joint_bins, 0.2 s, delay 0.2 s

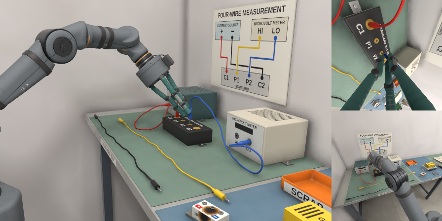R joints -51 67 44 52 -55 72 77, 676 -182 93, 26 -60 -76, 92 -8 37, 14. Torso joints 555. Base. Camera -175 -633 333, 82 51 -24, 53 -85 0

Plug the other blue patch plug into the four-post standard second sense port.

127 129 129 129 128 126 130 0 128 128 128 128
